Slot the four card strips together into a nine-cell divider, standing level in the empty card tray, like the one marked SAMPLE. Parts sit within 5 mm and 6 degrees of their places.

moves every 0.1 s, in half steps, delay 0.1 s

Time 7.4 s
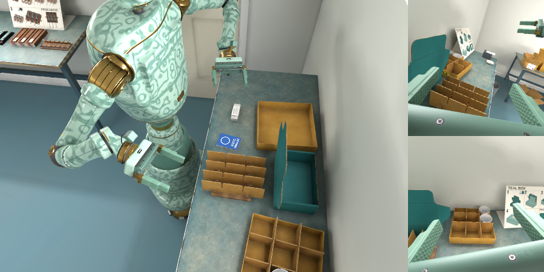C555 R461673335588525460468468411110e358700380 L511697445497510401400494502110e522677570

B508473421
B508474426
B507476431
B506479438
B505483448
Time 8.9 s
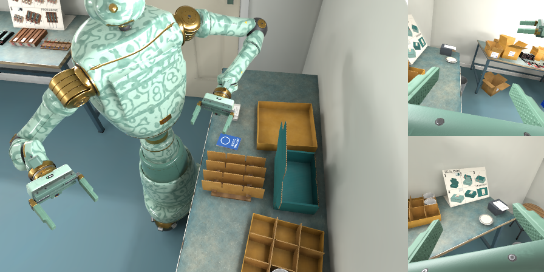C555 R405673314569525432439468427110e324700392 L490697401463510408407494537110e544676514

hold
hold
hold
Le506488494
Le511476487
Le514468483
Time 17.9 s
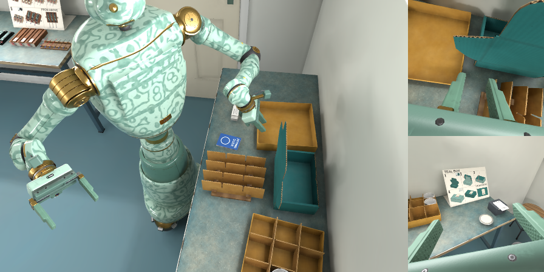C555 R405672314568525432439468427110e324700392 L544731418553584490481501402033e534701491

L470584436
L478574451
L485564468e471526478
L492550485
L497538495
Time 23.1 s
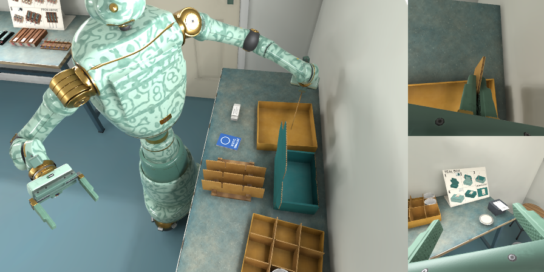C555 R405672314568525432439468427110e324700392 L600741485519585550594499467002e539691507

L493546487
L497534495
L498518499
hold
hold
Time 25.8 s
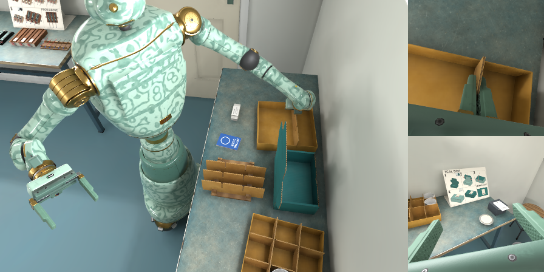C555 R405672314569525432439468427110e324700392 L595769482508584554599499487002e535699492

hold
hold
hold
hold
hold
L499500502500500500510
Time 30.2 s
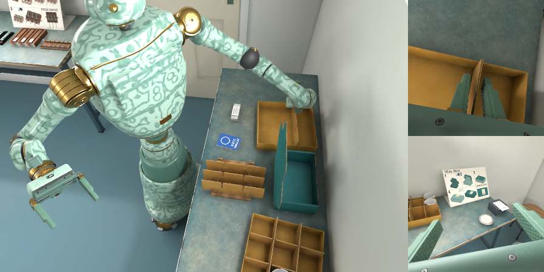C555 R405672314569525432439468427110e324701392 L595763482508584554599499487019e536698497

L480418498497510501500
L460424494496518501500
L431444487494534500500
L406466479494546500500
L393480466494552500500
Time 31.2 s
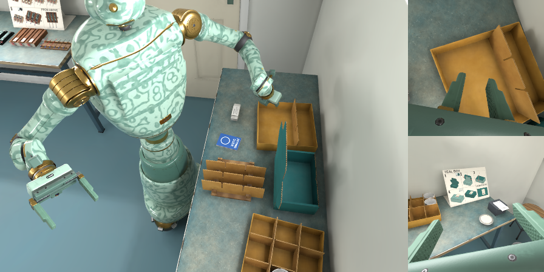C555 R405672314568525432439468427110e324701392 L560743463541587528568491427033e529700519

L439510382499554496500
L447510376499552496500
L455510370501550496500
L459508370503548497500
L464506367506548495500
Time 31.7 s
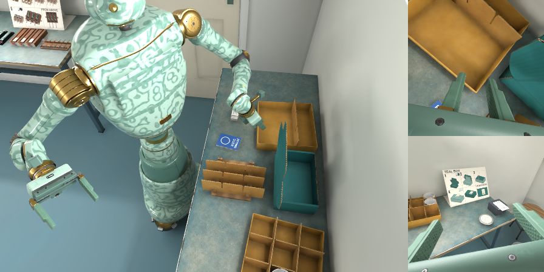C555 R405672314568525432439468427110e324700392 L545745431553585506527491404033e526710496

L468500368508548496500
L473494378507544498500
L475492392508538500500
L480502416506530500500
L486516439504524501500
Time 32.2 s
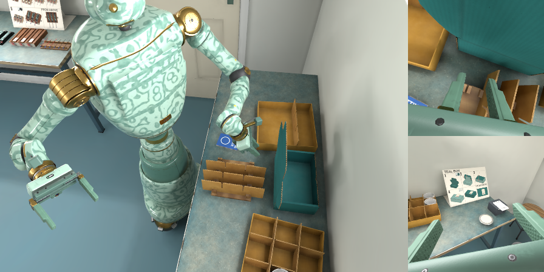C555 R405672314568525432439468427110e324700392 L538745400554584493489499401033e524707473

L494528467502514501500
L497530489
L500520500
hold
hold
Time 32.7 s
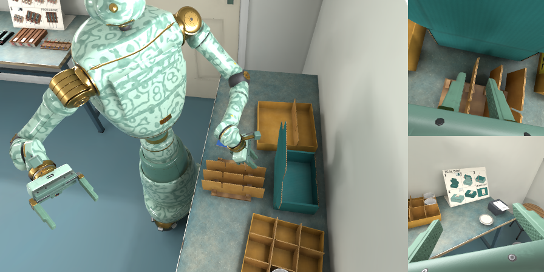C555 R405672314569525432439468427110e324700392 L536750394554584490480500402033e524707470

L500500500
L500502500
L503514499
L506528500
L511540499
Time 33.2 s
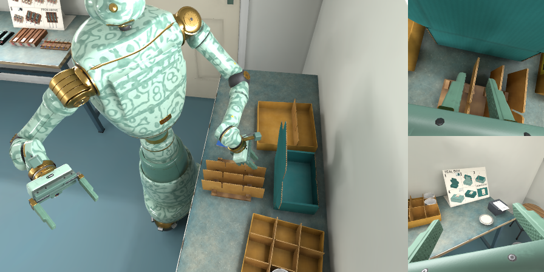C555 R405672314569525432439468427110e324700392 L537753394553584490481500402033e523707470

L513550500
L513550500
L511546499
L508534500
L504526499497500501500
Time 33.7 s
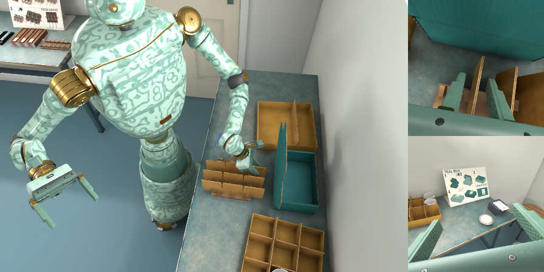C555 R405672314569525432439468427110e324700392 L540765393554584490481500402033e522708470

L502514501
hold
hold
L500500500
L500500500500500500467
hold
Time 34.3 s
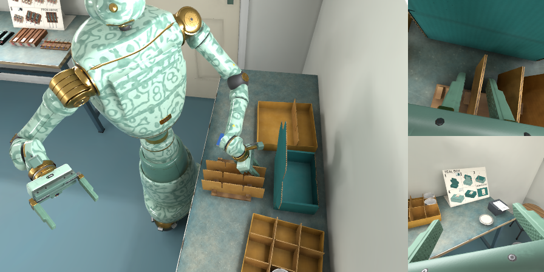C555 R405672314569525432439468427110e324700392 L540767393553584489481499402031e522708470

hold
hold
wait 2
R514500502496492505460 L497482501
R529500503493484510460 L496462501
R547502504486474517460 L489440503
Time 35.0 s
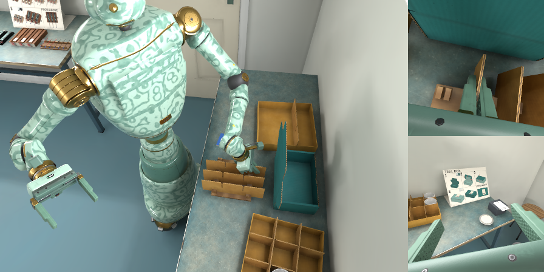C555 R407672315570526434443465426075e323699390 L540765393553584489481499402002e523708470

R563504507481464519463 L477426505
R582508511476454522500 L467408511500498500500
R598512516472446523500 L464400522499496502500
R609516522470442522500 L481416555498488506500
R611522528468440521500 L503442589496480511500
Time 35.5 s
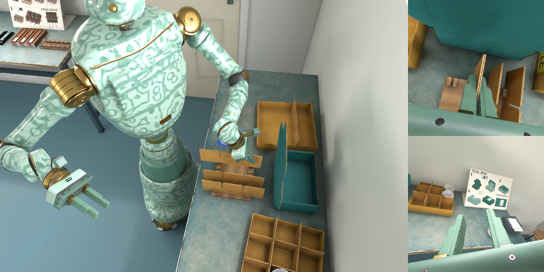C555 R427675317586530458482442421033e324686372 L533743397552584488482497402002e523709474

R600528536468444523500 L526472611495472515500
R586532540465448525500 L537488621495466517500
R563534551471458512500 L544496621495462515500
R547532559482468492500e517460474 L549496618500458515500
R539524550506486468500e513536498 L553498619502454513500e542442593
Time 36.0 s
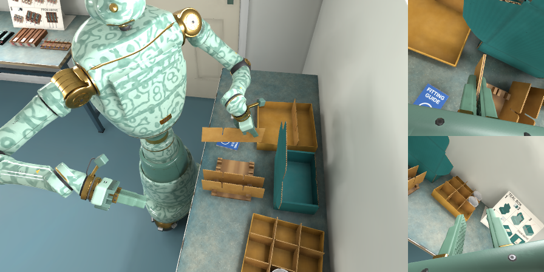C555 R450683327592537489524422442033e330664355 L541737426543590496510491401002e528707499

R542514532530502453500 L560498617505450510500e543428589
R559514521544506447500 L567500613508448507500
R573512515547506450500 L569502606511446506500
R562510509549512452500 L573504601513446500500
R539508504548518454500 L575504595514448496500
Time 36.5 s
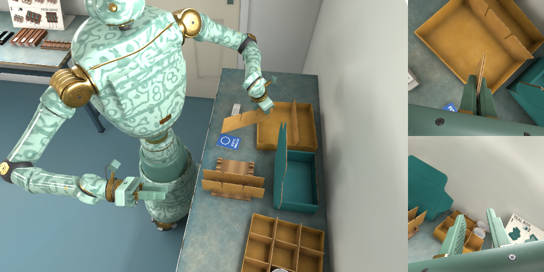C555 R465687334600500493494439421033e343699362 L557737455533592519553498415002e536691517

R518510503550522455500 L576506593515448492500e505476523
R510508503550524455500 L575508589514450490500
R508508502549526457500 L570516579512456487500
R511512506550526461500 L563524568512462487500
R515520513542520473500 L541540544509476490500
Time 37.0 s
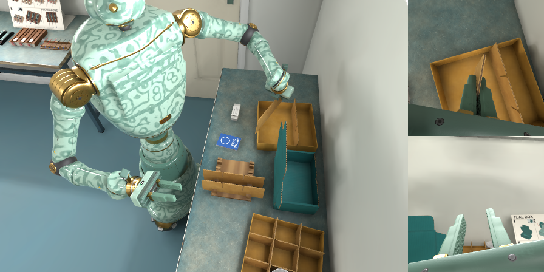C555 R470690335589470466461488409033e359724389 L577740477526586543584501446002e536687521

R519530521528512490500 L520550523504488495500
R516534522500498515500 L506546508501496496500
R511528518470484535500 L500534500
R509526518456476545500 L499518497
R512526523455472549500
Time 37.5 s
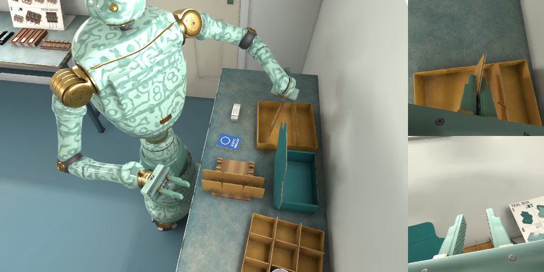C555 R474697340591477465461487409033e353715375 L581751482525584548589500454002e535692519

R521526534458472548500
R530530545463474545500
R535552555491492537500
R535576568523514528500
R535592582542526526500
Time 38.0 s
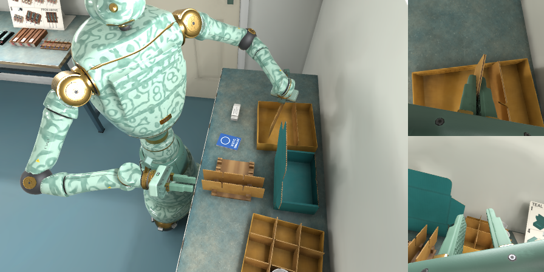C555 R481707351598506481486457411033e357696351 L581751482525584548589500454002e535692519

R531596589550528528500
R522598589551524533500
R515596591546516535500
R512592590539508537500
R508582582530500537500
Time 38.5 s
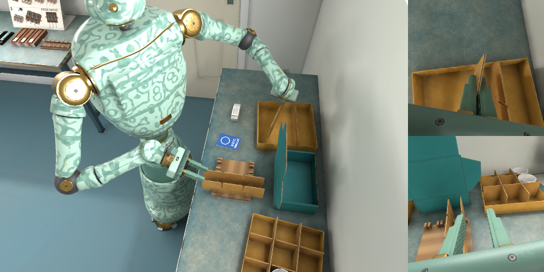C555 R488732374587542472474490404033e375713361 L581751482525584548589500454002e535692519

R503568570521496532500
R501554557515492526500
R499540544510492520500
R499528531508492515500
R499516516503496509500
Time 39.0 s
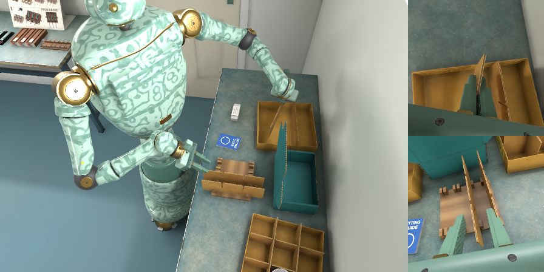C555 R489748390574565484479500402033e383717366 L581751482525584548589500454002e535692519

hold
hold
R498498499
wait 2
L498518499
L496536499498500499500
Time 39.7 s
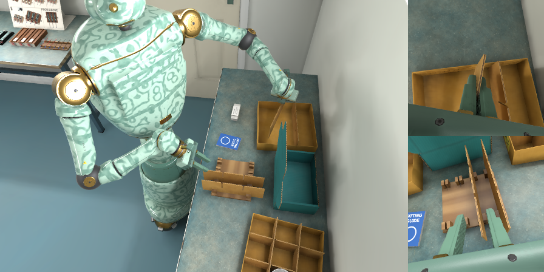C555 R489749391573567485480500402033e384717366 L581751482525584548589500454002e534692519

L494554500
L495558503499496497500
L491544503499488497500
L486524506498480499500
L481512507500474500500
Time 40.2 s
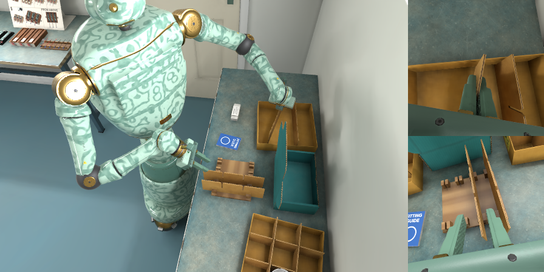C555 R489749391573567485480500402033e384717366 L579764482523584549591499459002e532698516

L481510509500472500500
L479508506500474500500
L479506506500476500500
L484504503500480500500
L489502503500486500500
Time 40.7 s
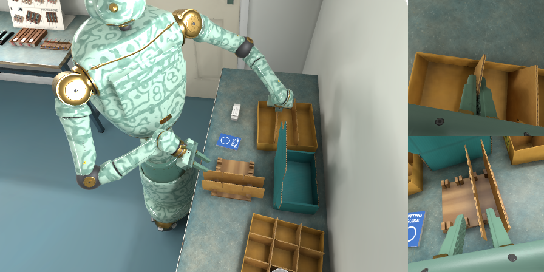C555 R489749391573567485480500402033e384717366 L574766484511584552598498482002e531699514

L493500502499492502500
hold
hold
hold
L499502497
L499504496503500499500
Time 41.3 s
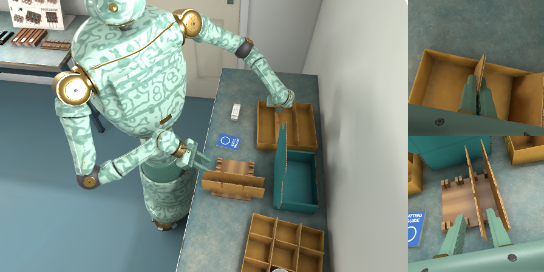C555 R489749391573567485480500402033e384717366 L573767484508585553599499487002e531700514

L501506496
L501508498
L500508500
L499508502
L500508500
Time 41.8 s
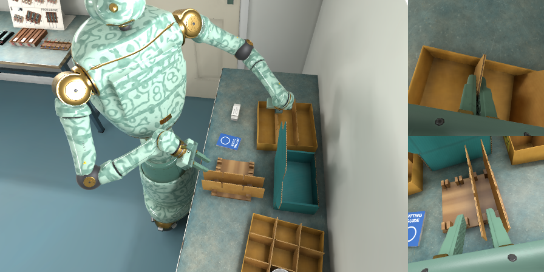C555 R489749391573567485480500402033e384717366 L573769484508584554599499487002e531701512

L500508500
L500500500
hold
hold
hold
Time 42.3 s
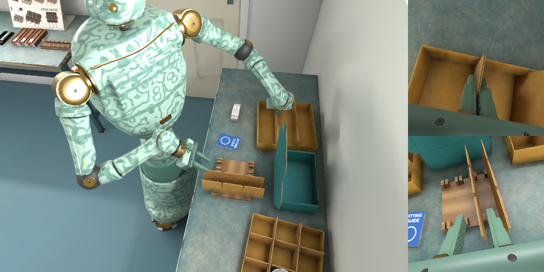C555 R489749391573567485480500402033e384717366 L573769484508584553599499487002e531701512

hold
hold
L498500499502500501510
L498500499502500501505
hold
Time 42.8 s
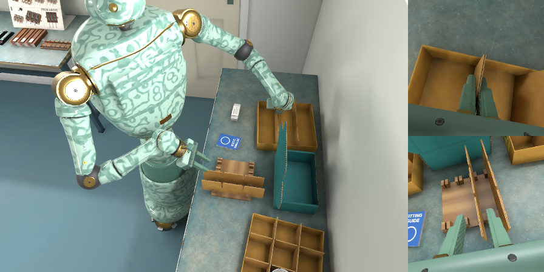C555 R489749391573567485480500402033e384717366 L573769484508584554599499486005e531701512

L500498500
hold
hold
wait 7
L500500500500500500514
hold
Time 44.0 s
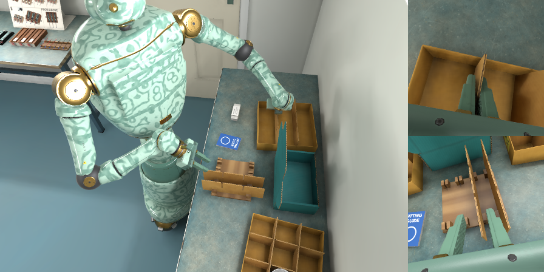C555 R489749391573567485480500402033e384717366 L573769484508584554599499487009e531701512

hold
hold
L499498502
hold
hold
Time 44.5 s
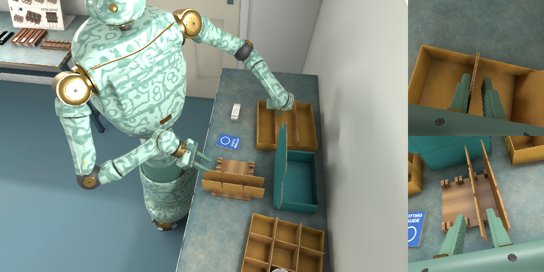C555 R489749391573567485480500402033e384717366 L573769484508584554599499487019e531701512

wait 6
L500500500500498500481
hold
hold
hold
hold
hold
L498498499498500499510
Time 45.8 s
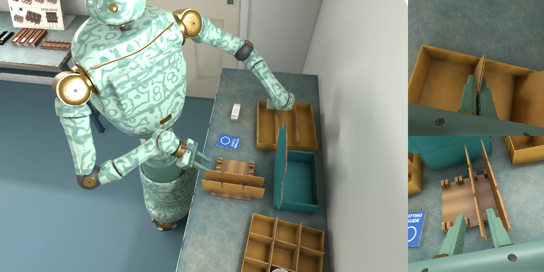C555 R489749391573567485480500402033e384717366 L573769484508584554599499487002e531701511

L498498499498500499505
hold
L500500500
hold
hold
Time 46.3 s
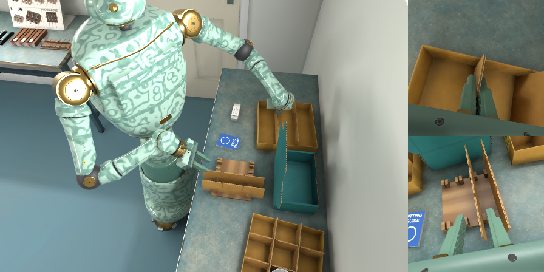C555 R489749391573567485480500402033e384717366 L573769484508584554599499487005e531701512

hold
hold
hold
hold
hold
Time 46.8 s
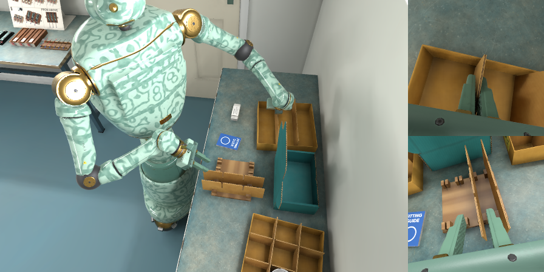C555 R489749391573567485480500402033e384717366 L573769484508584553599499487005e531701512

hold
hold
hold
hold
hold
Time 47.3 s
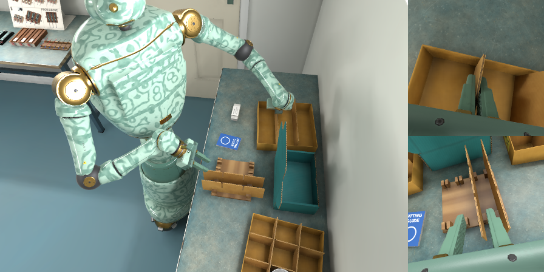C555 R489749391573567485480500402033e384717366 L573769484508584553599499487005e531701512

hold
hold
hold
hold
hold
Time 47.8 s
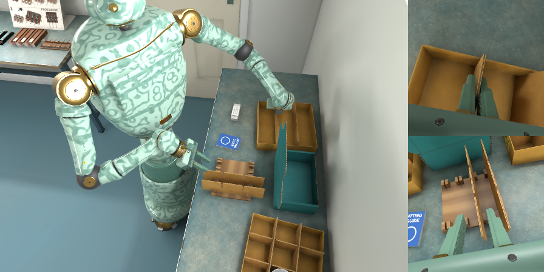C555 R489749391573567485480500402033e384717366 L573769484508584553599499487005e531701512

hold
hold
hold
hold
hold
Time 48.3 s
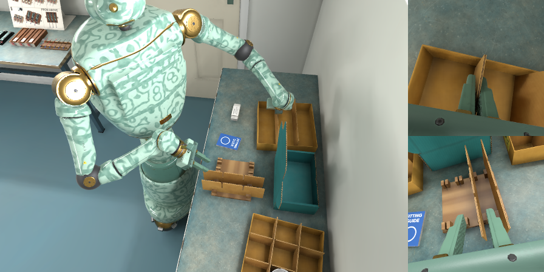C555 R489749391573567485480500402033e384717366 L573769484508584553599499487005e531701512

hold
hold
hold
hold
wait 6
L500498500500500500514
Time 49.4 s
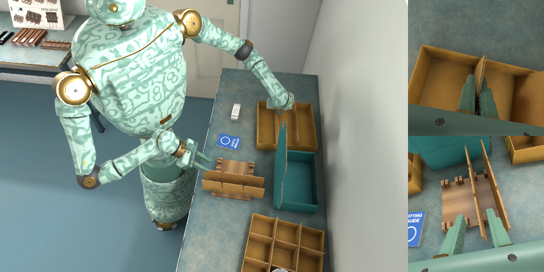C555 R489749391573567485480500402033e384717366 L573769484508584553599499487005e531701512

hold
hold
hold
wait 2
R504514499 L499482502
R509528499 L500462500
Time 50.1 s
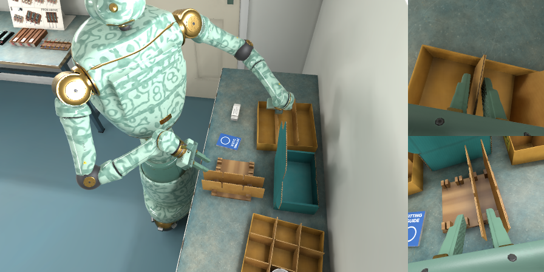C555 R489750391573567485480500402033e384717366 L573768484508584553599499487019e531700512

R515542498498498499500 L500448500
R518548497 L500444500
R518550497 L499452502502500501500
R516544497498500499500 L499464502
R511536497 L500480500
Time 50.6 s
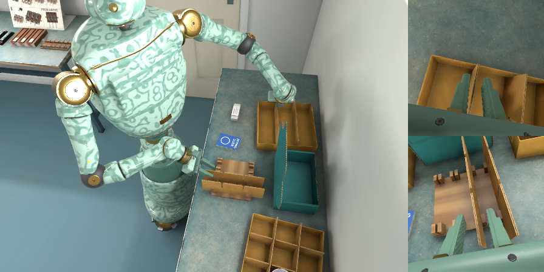C555 R494762390573567485481498402033e387718368 L573755484508584554599499487019e534695516

R509528499 L500492500
R504516499
hold
hold
R497498501500500500467
hold
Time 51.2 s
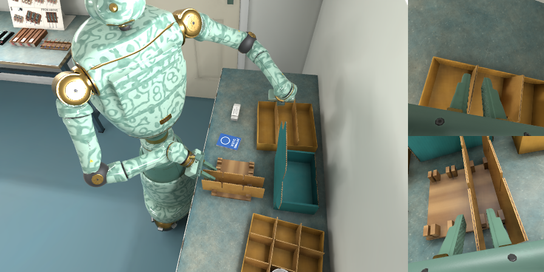C555 R495766390573566485481498402033e388719369 L573755484508584554599499487019e534694516

hold
R500500500
hold
hold
R498482499 L489496488493504502527
R496462501 L479492473485508502500
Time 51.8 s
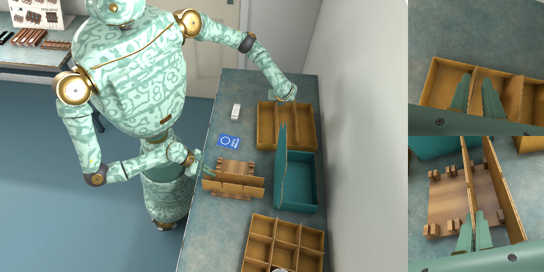C555 R495766390573567485481498402003e388719369 L573755483508584554599499487019e534694517

R485438502 L469488459478514504500
R475422505 L458486447472518504500
R467404506502502501500 L448482433465520506500
R463394505508506500500 L440480423458522508500e486506525
R469404505522516503500 L435478414453526508500e481512521
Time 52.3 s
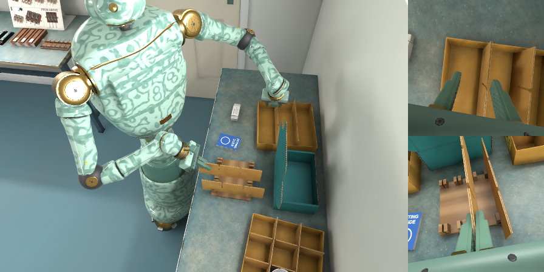C555 R489746391573567485480500402003e384716365 L563751470511595529596497473046e532693522

R480424504534524504500 L431476413454526506500e479514519
R492444504543530503500 L431474413454526506500e479518514
R499460502545532504500 L430474411453526508500e478524510
R502468501545532504500 L430472411451528508500e474530504
R502468501542532505500e523514522 L429470413451528508500e468536501
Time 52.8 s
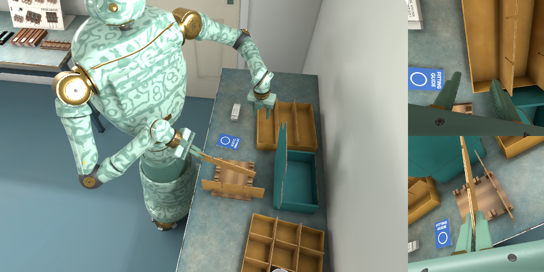C555 R485730392568573493458531415003e387718368 L545744447507599486588487453046e527699525

R504466501545532504500e523512522 L429470413453526508500e464542495
R503466503545532504500 L429468413453526508500e462546488
R504468501543530503500 L428468415453526508500e457548482
R504468501542532505500 L428468415452526506500e454550479
R504466501544532506500 L434468423456524505500e455546475
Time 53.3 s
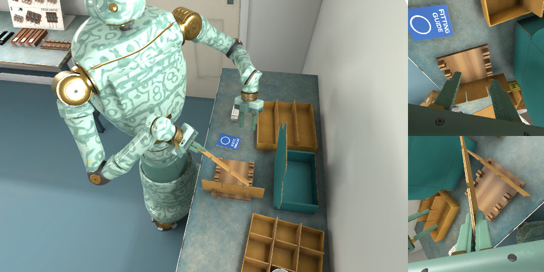C555 R486721392565576504436557448003e393720372 L526736424492585448576471442046e517710522

R503466503545532504500 L441472433460522506500e460540475
R503466503545530504500 L449476442467518506500e464534476
R504466501545530504500 L458480453474514504500e471528478
R504464501545530504500 L468484467480512502500e478518483
R504466501543532503500 L478490476487508502500
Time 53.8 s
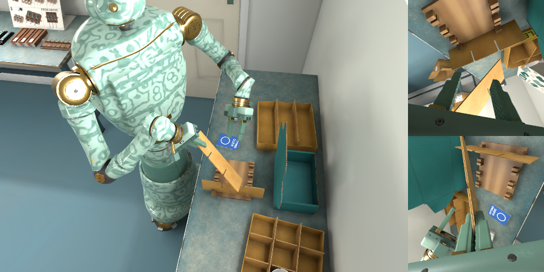C555 R487712393565574517425567495003e398719372 L513730409479565427567456441046e509718515

R503466503543532503500 L489494488491504501500
R503466503543530503500
R506466502541528504500
R506470500537524503500
R504474501530520503500e509502505
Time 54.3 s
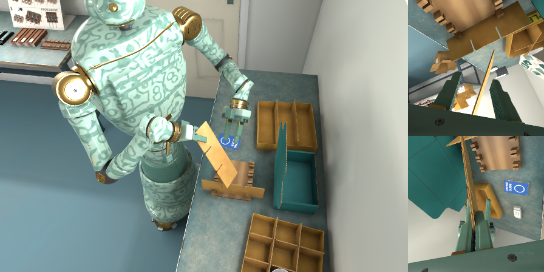C555 R488704393568568526428557540003e400718371 L511729407476561425566453441046e508719515

R502480501525518501500e506504506
R502484501518514502500e503502503
R500490500513510500500
R500494500
hold
